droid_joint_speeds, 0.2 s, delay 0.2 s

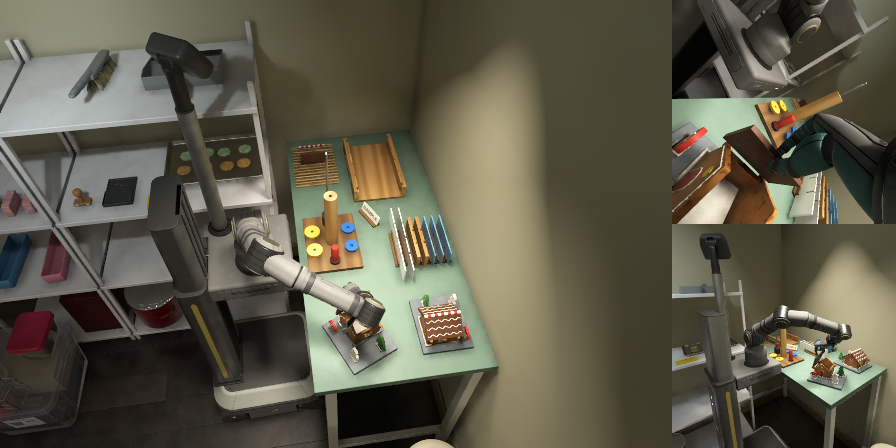R joints 86 54 54 78 -4 99 -143, 340 -243 982, 15 25 -96, -29 94 19, 1, tips 12 29 106, 13 48 106, 5 38 53. Torso joints 571. Base. Camera 176 -985 2243, 10 64 -77, 99 -17 -1

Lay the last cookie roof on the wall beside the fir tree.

[-0.08, 0.14, -0.07, -0.18, -0.07, 0.04, -0.04, 0.84, 0.001, -0.021, -0.001, -0.004, 0.029, 0.001, 0.000, -0.005, 0.016, 0.000, 0.000, 0.000, 0.00]
